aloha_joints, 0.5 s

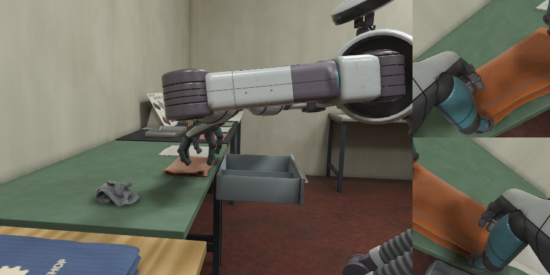R joints 106 45 -80 110 52 -66 47, 765 -82 859, 0 0 -100, 93 37 0, 60, tips 21 17 153, 30 98 155, 6 98 154. L joints 115 44 -94 122 45 -93 102, 685 113 858, 0 -1 -100, -93 -38 0, 60, tips 21 -17 153, 30 -98 154, 6 -98 155. Torso joints 365. Base. Camera -15 1182 1149, 52 -84 -16, -85 -53 1
[2.012, 0.762, -1.638, 2.137, 0.786, -1.619, 1.782, 0.51, 0.021, -0.017, 0.153, 0.030, -0.098, 0.154, 0.006, -0.098, 0.155, 1.845, 0.782, -1.396, 1.916, 0.907, -1.146, 0.828, 0.50, 0.021, 0.017, 0.153, 0.030, 0.098, 0.155, 0.006, 0.098, 0.154, 0.365, 0.000, 0.000, 0.000]

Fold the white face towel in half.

[2.069, 0.579, -1.597, 1.933, 0.857, -1.639, 1.736, 0.51, 0.021, -0.017, 0.154, 0.030, -0.099, 0.155, 0.006, -0.098, 0.155, 1.900, 0.830, -1.363, 1.761, 1.061, -1.079, 0.613, 0.51, 0.021, 0.018, 0.153, 0.030, 0.098, 0.155, 0.006, 0.098, 0.154, 0.365, 0.000, 0.000, 0.000]
